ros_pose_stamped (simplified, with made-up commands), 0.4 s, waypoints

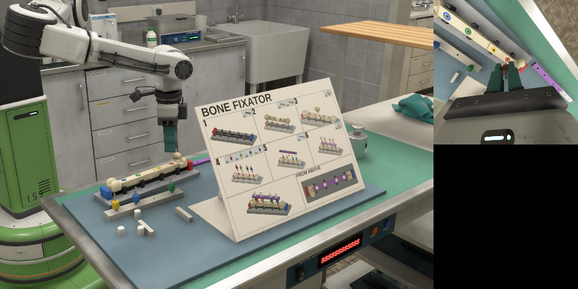R 686 54 109, 1 -1 -100, -67 74 -1, 15. Base. Camera 1583 -733 599, -63 68 -38, 73 68 0
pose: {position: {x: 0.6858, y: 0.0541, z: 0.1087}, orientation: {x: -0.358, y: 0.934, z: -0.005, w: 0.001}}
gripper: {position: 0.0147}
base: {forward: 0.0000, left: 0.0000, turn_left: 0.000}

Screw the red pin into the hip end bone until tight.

pose: {position: {x: 0.6834, y: 0.0581, z: 0.1093}, orientation: {x: -0.370, y: 0.929, z: -0.001, w: -0.001}}
gripper: {position: 0.0000}
